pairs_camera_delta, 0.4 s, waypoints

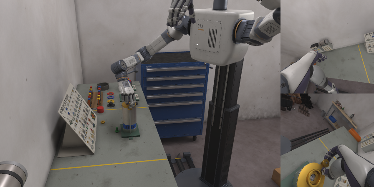R -61 63 1353, 0 92 39, 45 35 -82, 28, tips 15 25 124, 24 69 125, 7 67 125, -10 40 66, -21 39 59. L 148 -254 839, 1 92 39, 79 -24 56, 96, tips 15 12 123, 21 -106 124, 4 -106 125, -13 -107 122, -28 -104 102. Base. Camera 1589, -1 -92 -39

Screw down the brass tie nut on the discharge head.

R: position x=+1 y=+0 z=-2 rotation rx=-0.7 ry=-28.2 rz=-12.4 grip=-9 thumb thumb_x=+0 thumb_y=+6 thumb_z=+0 index index_x=+1 index_y=-2 index_z=+0 middle middle_x=+0 middle_y=-1 middle_z=+0 ring ring_x=+0 ring_y=+0 ring_z=+0 little little_x=+0 little_y=+0 little_z=+0 | L: position x=+0 y=+0 z=+0 rotation rx=+0.1 ry=+0.0 rz=+0.0 | base forward=+0 left=+0 turn_left=+0.0
